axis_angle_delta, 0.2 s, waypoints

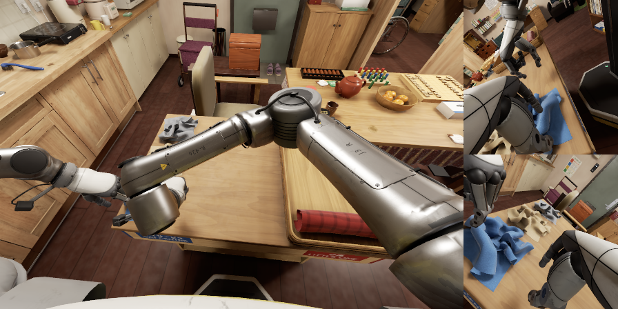R 368 196 91, 0 -1 -100, 99 17 0, 28, tips 14 20 134, 16 81 135, 6 47 80, -10 44 71. L 355 377 92, 0 0 -100, -17 99 0, 28, tips 14 -20 134, 17 -81 136, 7 -47 80, -11 -43 71. Base. Camera 130 10 638, 63 4 -77, 7 -100 0

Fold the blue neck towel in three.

right position: -0.3 1.0 -0.4; rotation: 0.98 -0.09 0.16 0.4; gripper: 2.9; thumb: 0.0 0.0 0.0; index: 0.0 0.0 0.0; middle: 0.0 0.0 0.0; ring: 0.0 0.0 0.0
left position: -0.3 0.0 -0.4; rotation: -0.05 0.04 -1.00 1.5; gripper: 2.8; thumb: 0.0 0.0 0.0; index: 0.0 0.0 0.0; middle: 0.0 0.0 0.1; ring: 0.0 0.0 0.0
base: 0.0 0.0 0.0
